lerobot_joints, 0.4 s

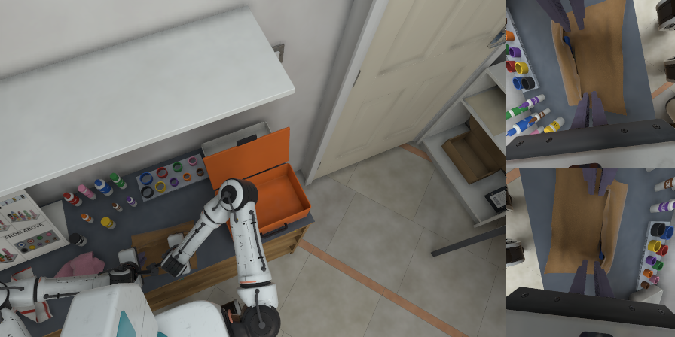R joints 101 15 -127 125 56 -70 40, 388 -84 38, 41 -7 -91, 90 -14 42, 16. L joints 92 26 -119 126 48 -70 14, 400 76 37, 41 -7 -91, -90 14 -42, 7. Torso joints 352. Base. Camera 63 -234 1281, 38 -15 -91, -38 -93 -1
{"right_j1.pos": 101.2, "right_j2.pos": 14.5, "right_j3.pos": -127.2, "right_j4.pos": 125.3, "right_j5.pos": 55.8, "right_j6.pos": -70.3, "right_j7.pos": 40.0, "right_grip.pos": 13, "left_j1.pos": 92.3, "left_j2.pos": 26.2, "left_j3.pos": -119.4, "left_j4.pos": 126.2, "left_j5.pos": 47.7, "left_j6.pos": -70.0, "left_j7.pos": 14.2, "left_grip.pos": 6, "t1.pos": 352.5, "forward.pos": 0.0, "left.pos": 0.0, "turn_left.pos": 0.0}

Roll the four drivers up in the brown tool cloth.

{"right_j1.pos": 102.3, "right_j2.pos": 17.7, "right_j3.pos": -122.7, "right_j4.pos": 122.7, "right_j5.pos": 72.2, "right_j6.pos": -64.9, "right_j7.pos": 28.9, "right_grip.pos": 21, "left_j1.pos": 95.8, "left_j2.pos": 28.5, "left_j3.pos": -117.1, "left_j4.pos": 122.1, "left_j5.pos": 68.2, "left_j6.pos": -65.9, "left_j7.pos": -0.6, "left_grip.pos": 21, "t1.pos": 352.4, "forward.pos": -0.1, "left.pos": 0.0, "turn_left.pos": 0.0}
